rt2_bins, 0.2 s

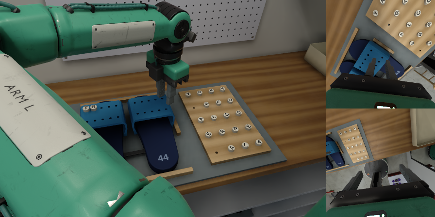R 488 -185 399, 0 0 -100, 0 -100 0, 110. L 576 207 124, 0 1 -100, -86 -51 0, 28. Camera 75 304 565, 71 -13 -69, -15 -99 3

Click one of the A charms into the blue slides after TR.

0 128 128 128 128 128 128 0 125 93 118 129 128 147 189
